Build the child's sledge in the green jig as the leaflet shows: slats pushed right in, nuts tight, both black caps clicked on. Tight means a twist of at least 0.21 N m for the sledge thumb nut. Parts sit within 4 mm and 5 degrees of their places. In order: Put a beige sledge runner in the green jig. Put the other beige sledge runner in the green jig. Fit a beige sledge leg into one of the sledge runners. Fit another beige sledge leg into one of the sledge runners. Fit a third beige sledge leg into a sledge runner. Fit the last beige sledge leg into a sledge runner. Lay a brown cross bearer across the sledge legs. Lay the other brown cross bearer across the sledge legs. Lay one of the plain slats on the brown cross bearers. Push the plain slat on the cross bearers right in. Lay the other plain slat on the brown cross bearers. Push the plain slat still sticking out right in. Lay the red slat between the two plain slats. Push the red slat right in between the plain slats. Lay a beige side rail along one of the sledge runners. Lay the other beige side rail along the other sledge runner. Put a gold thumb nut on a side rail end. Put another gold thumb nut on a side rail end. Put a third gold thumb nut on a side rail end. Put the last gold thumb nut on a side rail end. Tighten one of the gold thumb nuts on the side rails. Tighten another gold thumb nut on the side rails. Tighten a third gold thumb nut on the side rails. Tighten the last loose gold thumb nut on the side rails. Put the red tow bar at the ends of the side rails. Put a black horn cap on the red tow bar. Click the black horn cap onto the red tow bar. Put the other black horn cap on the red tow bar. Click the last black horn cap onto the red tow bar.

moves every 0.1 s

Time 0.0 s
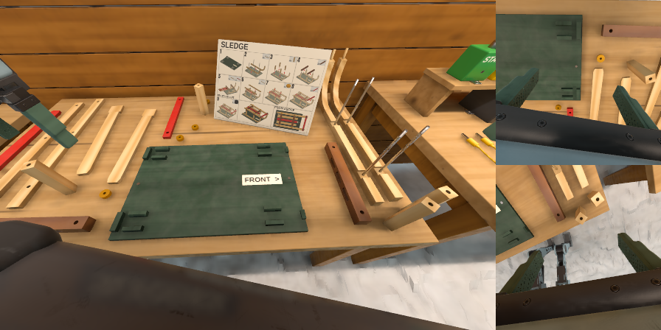C553 R596539288500600501598501482110e626493216 L410550302500600501402500519110e360505243 E510552

hold
R500496500 L500497500
R500489499e497487497 L500489500e501488497
R500482499501500500500e496477496 L500482499501500500500e502478496
R500479500e496474497 L500479499e501474496
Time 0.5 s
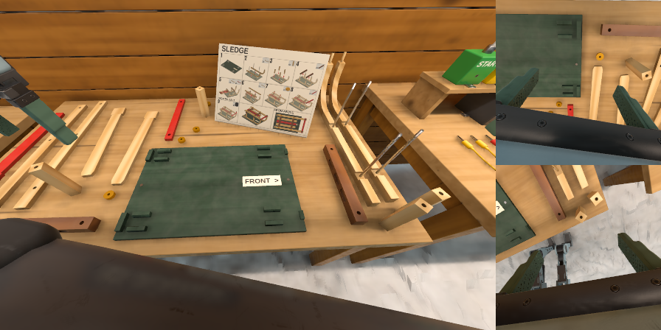C553 R597538288500600501598501482110e625492216 L410549303500600502402500519110e361504243 E510552

R500484500e497478499 L500484500e502477498
R500492501499500500500e497486501 L500492501499500500500e502485500
hold
hold
R500500500
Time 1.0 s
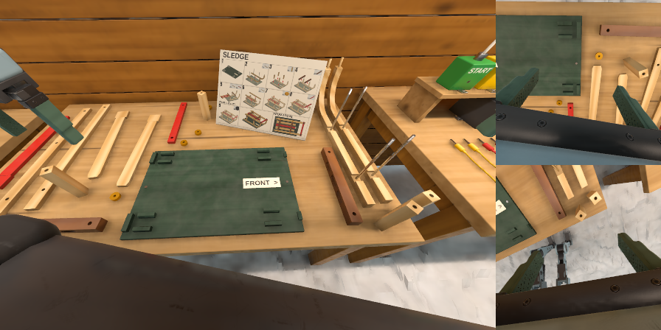C553 R597539290500600501598501482110e624491218 L410550304500600501402500519110e362503244 E510552

L500499500
hold
hold
L500500501
L499500503502501499500
L499500506504501498500
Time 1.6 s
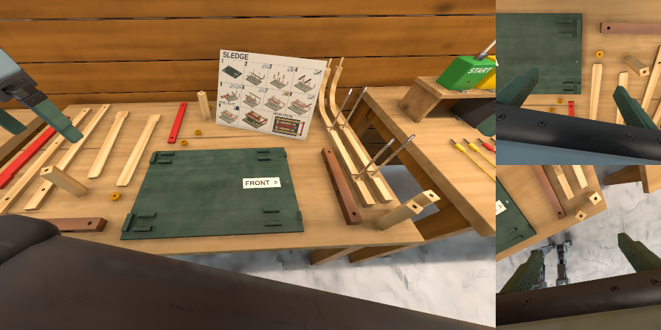C553 R597539290500600501598501482110e624491218 L410550305501600503402500520110e362504244 E510552

L499501508505501498500e498503497
L498500510506502498500e498502496
L498499513508503497500e496505495
L498499515509503496500e495508495
L497499517510504496500e495510495
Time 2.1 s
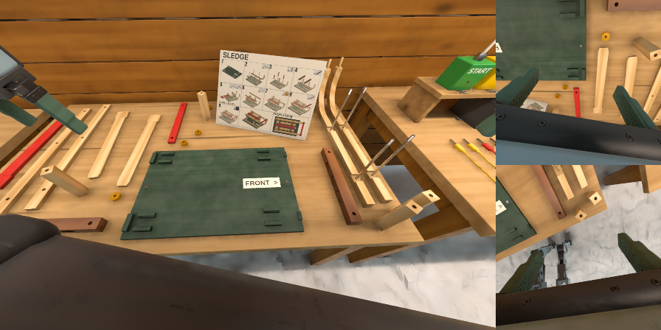C553 R597539290500600501598501482110e624491218 L409550311506599515403503524110e360507242 E510552

L497498519512505497500e495510495
R500499500 L497497522514505497500e494512495
L497496524515506496500e494513495
L497494525516507497500e494515496
L498491526518507498500e494517497
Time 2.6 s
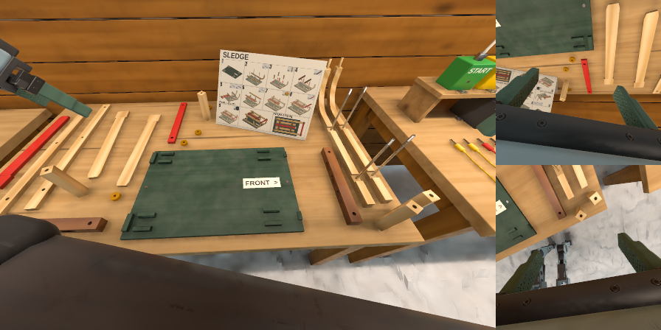C553 R597539290500600501598501482110e624491218 L407547325516589542407500536110e357514240 E510552

L500489528520508498500e494517497
L500487528520509499500e494519499
L501485529521509500500e495519501
L503482529523510501500e496519502
L506479528525511502500e496520502
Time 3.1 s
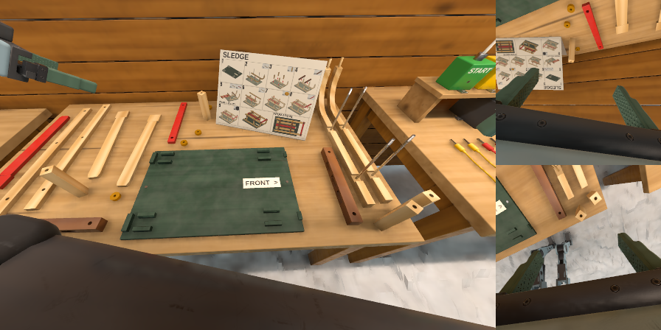C553 R597539290500600501598501482110e624491218 L408539341527566570415483550110e354524240 E510552

L508475527526511503500e497519504
L511472526527511504500e499517508
L515469523528511505500e500517511
L518466520529512506500e500517512
L522462516530512508500e502515514
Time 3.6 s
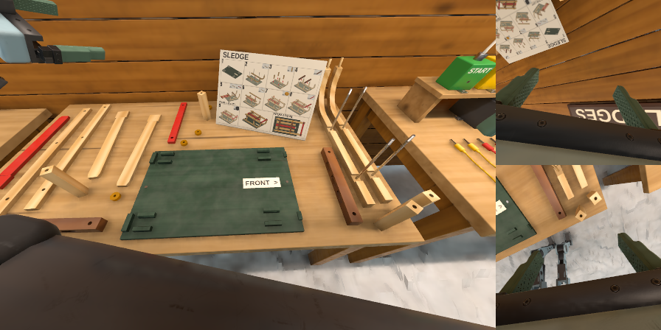C553 R597539290500600501598501482110e624491218 L416522354541526587430447549110e353535245 E510552

L525459512532511509500
L526455509536510510500e504513519
Re500500500 L523452506538508511500e505509519
L519453503537506511500e505504518
L518453499538505512500e505504518
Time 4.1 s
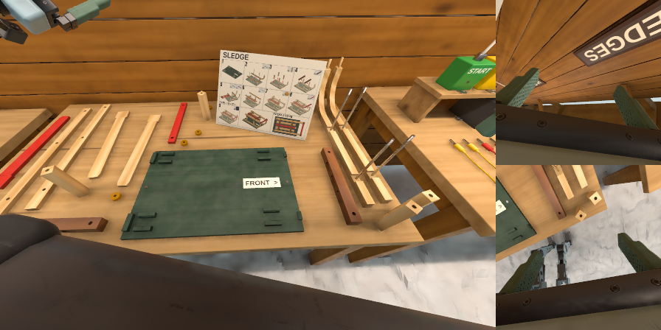C553 R597539290500600501598500482110e624491218 L428500357553482583448416515110e356541255 E510552

L516465495533504512500e505502515
L516475493530504512500
L519480490529506514500
L522489488527506516500
L525494485526507517500e507499514
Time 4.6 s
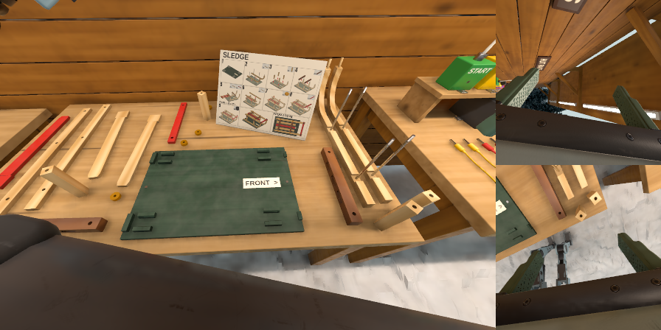C553 R597539290500600501598501482110e624491218 L440486351571456554474411462110e359541263 E510552

L528504484524508519500e507501514
L529512484523508521500
L528519485522508523500
L528526485521509525500
L527533485520511526500
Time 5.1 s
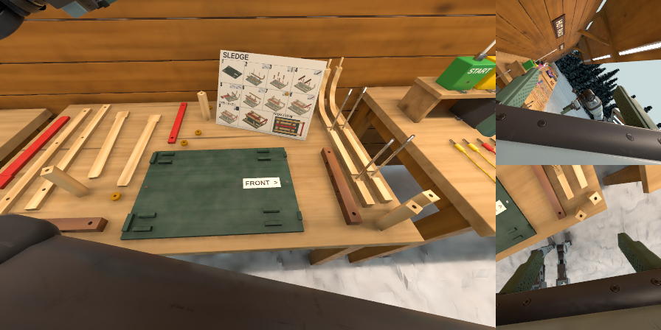C553 R597539290500600501598500482110e624491218 L454494344592471527498427431110e363540270 E510552

L523539486518512528500e508490513
L518543487517512530500e508488512
L512545488516512531500e508487511
Re499498500 L505546491513512531500e508486510
L497544493512511531500e508485508
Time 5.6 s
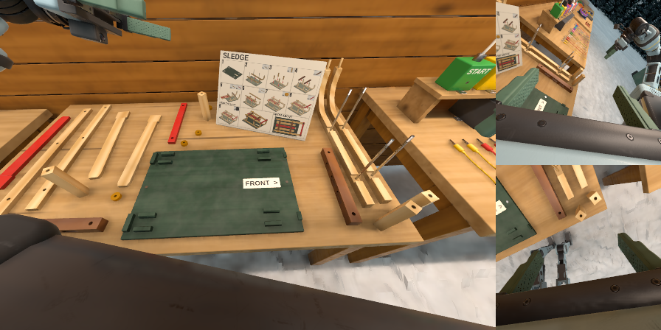C553 R597540291500600501598500482110e624491218 L462520337596528502514459410110e368534277 E510552

L489543497510510530500e508487508
L483538499508508530500e508485507
L478534501507507530500e507485505
L473528503506506528500e507483504
L469524504504504527500e507484504
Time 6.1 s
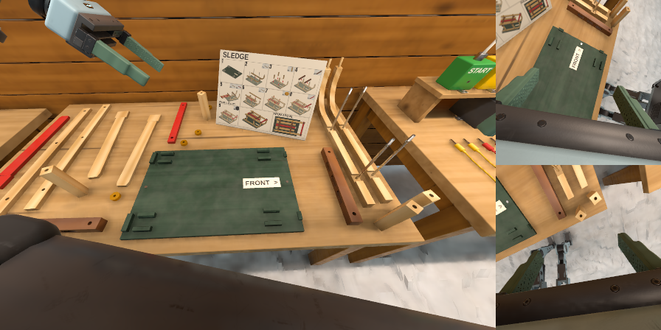C553 R597539290500600501598501482110e624491217 L452538337571571498517480403110e371525280 E510552

L468518504503503526500e507486504
L467513504502502524500e506488503
L467509504502501523500e505487501
L468506504501500521500e505488501
L470502503501500519500e505489501
